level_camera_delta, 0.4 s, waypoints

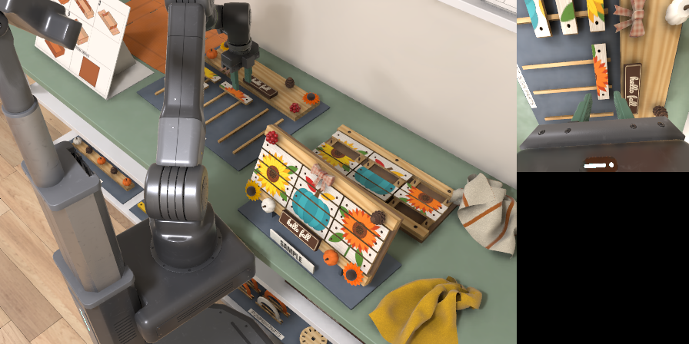R -72 1150 1444, 1 100 -1, 72 0 69, 40. Base. Camera 1229, -1 73 68, 100 2 0

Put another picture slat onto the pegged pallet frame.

R483518517501500500500 B500500500
